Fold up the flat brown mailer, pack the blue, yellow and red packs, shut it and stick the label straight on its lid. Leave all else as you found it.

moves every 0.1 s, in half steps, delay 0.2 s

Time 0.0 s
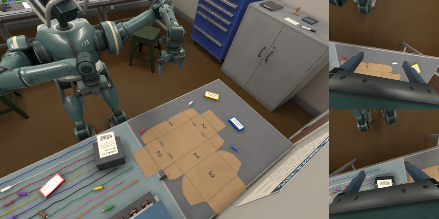C552 R440656375500600500587500549110e368612357 L523650427500600501587500549110e507602500

hold
R500496500 L500496500
R500486500e500486500 L500486500e500486500
R500472500e500470500 L500470500e500470500
R500458500e500460500 L500458500e500460500
R500450500e499456502 L500450500e498456499
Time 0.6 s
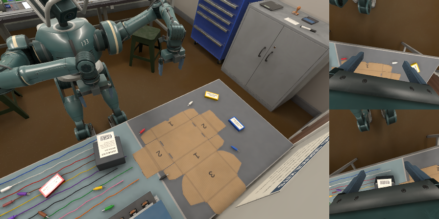C552 R440652375500600500587500549110e368609357 L523647427500600501587500549110e507598500

R500452500e499456502 L500454500e498456499
R500460500e500460500 L500460500e500460500
R500462500e500462500 L500462500e500460500
R500462500e500462500 L500462500e500460500
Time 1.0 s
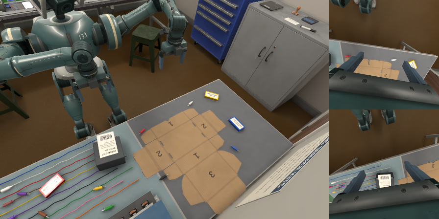C552 R440643375500600500587500549110e368602357 L523638427500600501587500549110e507591500

R500462500e500460500 L500460500e500460500
R500460500e500460500 L500460500e500460500
R500460500e500460500 L500460500e500460500
R500460500e500460500 L500460500e500460500
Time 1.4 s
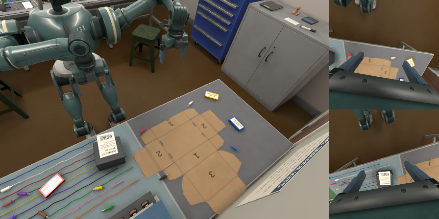C552 R440633375500600500587500549110e368591357 L523628427500600501587500549110e507580500

R500462500e500460500 L500462500e500462500
R500466500e501464498 L500468500e502464501
R500478500e499470497 L500478500e504470501
R500492500
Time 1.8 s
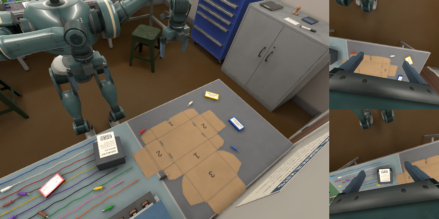C552 R440625375500600500587500549110e368582357 L523620427500600501587500549110e507572500

hold
hold
hold
hold
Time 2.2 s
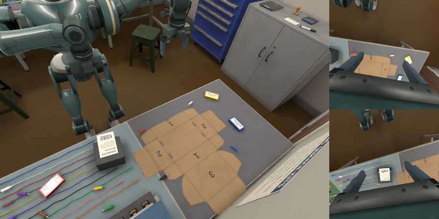C552 R440624375500600500587500549110e368581357 L523619427500600501587500549110e507570500

R510498536529524490460 L500498500500500500460
R522498572559548479460 L500498500500500500460
R524488579572560479460 L500500500500500500460
R525474571575562483460 L500500500500500500460
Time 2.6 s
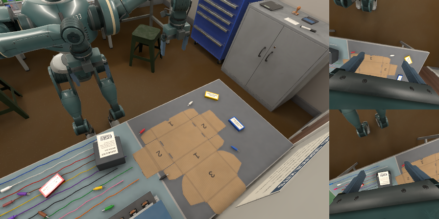C552 R442624383510598520594485532101e365585354 L523618427500600501587500549097e507570500

R527460561576562490460 L500500500500500500460
R527450548576560496460e458544482 L500500500500500500460
R524442532577560501460 L500500500500500500460
R524438517577558505460 L500500500500500500460
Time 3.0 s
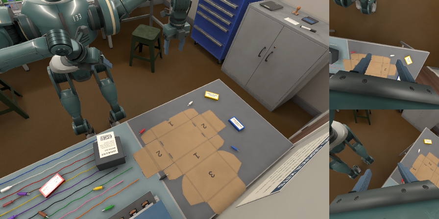C552 R448616396536573558593474474065e357596350 L523618427500600501587500549061e507570500

R523436502578556509460 L500498500500500500460
R521438489577554511460 L500500500500500500460
R520440473578552514462 L500500500500500500466
R519444460580550515500e452516497
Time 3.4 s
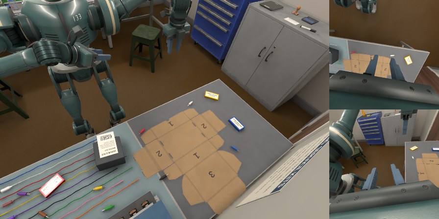C552 R452604398558542569576502435034e350602348 L523618427500600501587500549029e507570500

R515452448581548517500
R510460438580548519500
R505470427580546519500
R502480420583544518500
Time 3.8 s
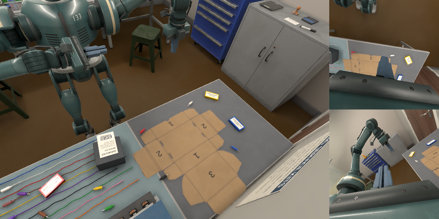C552 R456593388580511559545553428000e340606347 L523618427500600501587500549000e507570500

R496494413583544518500
R491504409582544520500
R483516408583544518500
R476530408583544518500
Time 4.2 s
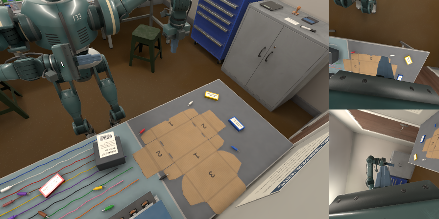C552 R455590368597494525513595472000e327603349 L523618427500600501587500549000e507570500

R469544410581544517500
R462554413581544517500
R453568419581546517500
R444578426581548517500
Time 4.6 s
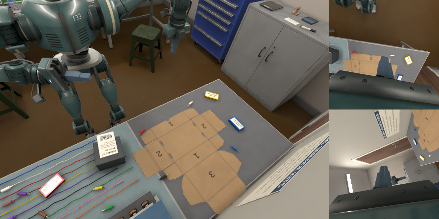C552 R448599349600502490502595532000e318595352 L523618427500600501587500549000e507570500

R435588440579548516500
R427596450579550516500
R418602463579552518500
R408606477576554519500
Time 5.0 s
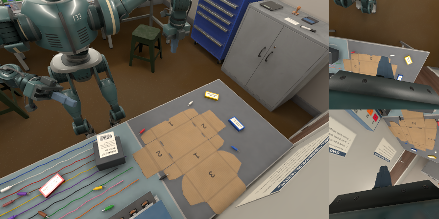C552 R436615336591523466511566574000e313592354 L523618427500600501587500549000e507570500

R400606495573556521500
R392606509572558524500e468500516
R386602526571558526500e472502517
R381596539566560529500e468504518
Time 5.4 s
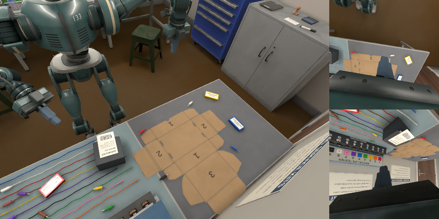C552 R416638332568558456540520589000e305593358 L523618427500600501587500549000e507570500

R377588557563560532500e468510518
R374574569560558535500e470512519
R374560581556556538500e472514519
R379548585551554540500e470514519
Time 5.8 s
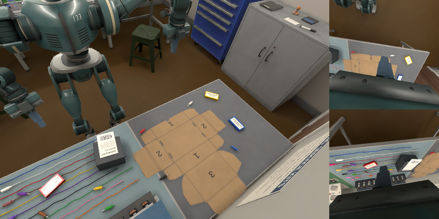C552 R386660345531591473579492561000e296595363 L523618427500600501587500549000e507570500

R401532572541544534500
R429518555529530526500
R464508529514516514500
R488504508504504506500
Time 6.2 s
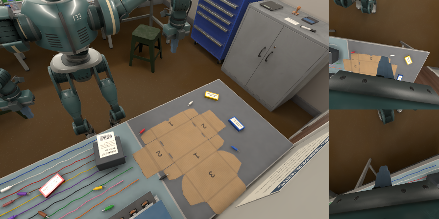C552 R365667360502600498595498530000e290598367 L523618427500600501587500549000e507570500

L500500500
hold
hold
hold
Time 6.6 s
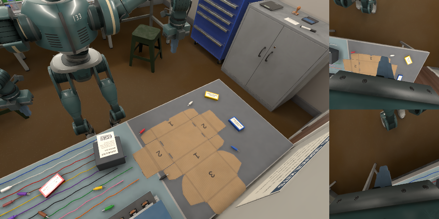C552 R363668362500600500596500528000e290598368 L523618427500600501587500549000e507570500

hold
L503502503500498500500
L507506511499494502500
L512512519497490503500
L516516525497488503500e501518526
Re498508499 L519524530497484503500e500522528
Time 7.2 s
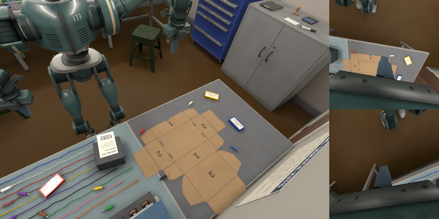C552 R363668362500600500596500528000e290598367 L524619429499600500586501552000e508572503

L518530532495482507500e501530532
R500500500 L515540533495480509500e505542534
L514548533496480511500e507554534
L507558528495480513500e506558530
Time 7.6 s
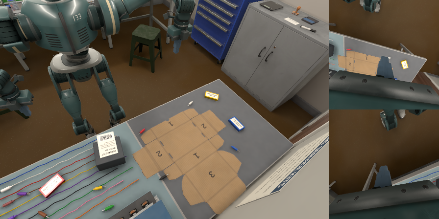C552 R363668362500600500596500528000e290599368 L528624434496600497580505560000e508577508

L499566519494482515500
L489572507496484516500
L479578494496486518500e511574506
L467580479495490519500e513582499
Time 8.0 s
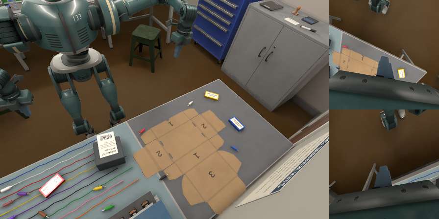C552 R363668362500600500596500528000e290599368 L529638440485599491568517572000e510594515

L456578463495496519500e515590482
L443574447498502518500e516584468
L431566434499506515500e515576454
L421554424498510512500e514572439
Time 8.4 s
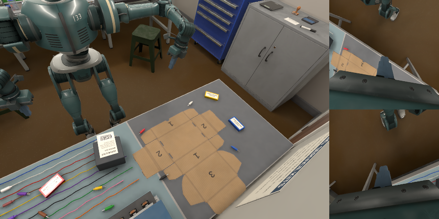C552 R363668362500600500596500528000e290600368 L521655435472595487560528575000e513612512

L413546419498514510500e514560428
L408534415500518506500e513544418
L403522415500522500500e511532406
L403514422500524496500e507522405
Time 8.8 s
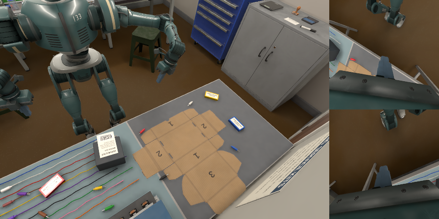C552 R363668362500600500596500528000e290599368 L503667418463592489564534569000e515625496

L406508431499524491500e504508403
L411502440500524487500e501492404
L417498448499526485500e496484407
L427496456498524482500e492478412
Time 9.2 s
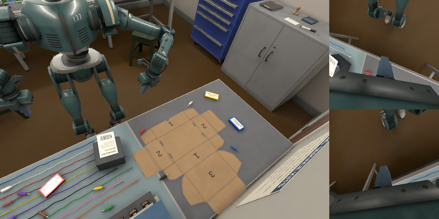C552 R363668362500600500596500528000e290600367 L484670404465593495575531558000e516628480

L437496464499522480500e489472419
L446496472499520478500e488464427
L457496478498518478500e487464438
L466498483497514480500e487464448
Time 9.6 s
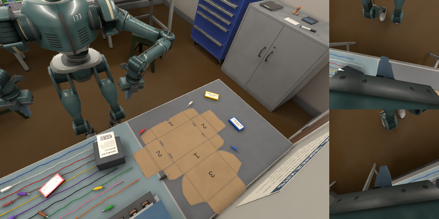C552 R363668362500600500596500528000e290599367 L466669393479598501589519542000e514621456

L474498488498512482500e485466454
L482498491499510485500e486472463
L488498493499508487500e489476472
L491498495499506491500e494480483
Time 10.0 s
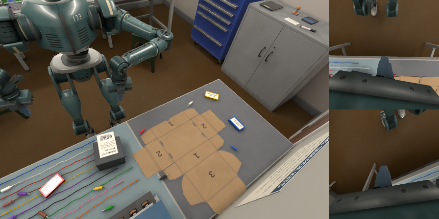C552 R363668362500600500596500528000e290599368 L459669390494600501595505531000e511614446

hold
hold
L500500500498500499500
hold
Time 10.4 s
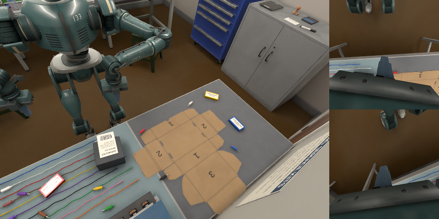C552 R363668362500600500596500528000e290599368 L458668389500600500596500528000e510612444

hold
hold
B502502501
B507506504
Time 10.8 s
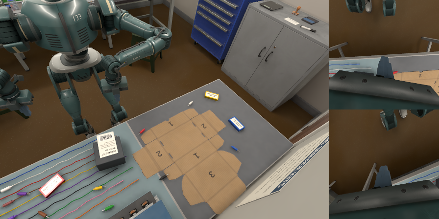C552 R363668362500600500596500528000e290599368 L458668389500600500596500528000e510612444

B513511508
B518516511
B522520514
B526523516
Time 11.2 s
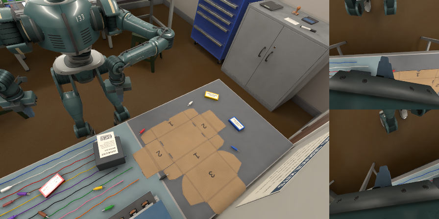C552 R371668359500600500595500530000e298599363 L466668388500600500595500530000e516612444

B531527519
B535531521
B537533523
B539535524
